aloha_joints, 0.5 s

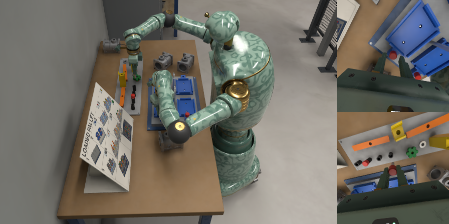R joints 117 24 -94 81 -117 114 20, 580 -119 139, 1 -1 -100, -1 -100 1, 20. L joints 100 40 -80 123 133 -121 -114, 430 143 82, 0 0 -100, -86 -52 0, 34. Torso joints 213. Base. Camera 420 1139 1104, -1 -70 -72, -100 2 0
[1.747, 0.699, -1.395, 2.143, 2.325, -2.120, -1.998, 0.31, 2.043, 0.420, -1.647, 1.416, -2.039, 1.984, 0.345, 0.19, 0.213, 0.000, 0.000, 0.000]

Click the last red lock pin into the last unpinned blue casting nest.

[1.857, 0.389, -1.417, 1.681, 2.381, -2.158, -1.991, 0.39, 2.015, 0.762, -1.537, 2.040, -2.050, 2.039, 0.815, 0.00, 0.213, 0.000, 0.000, 0.000]
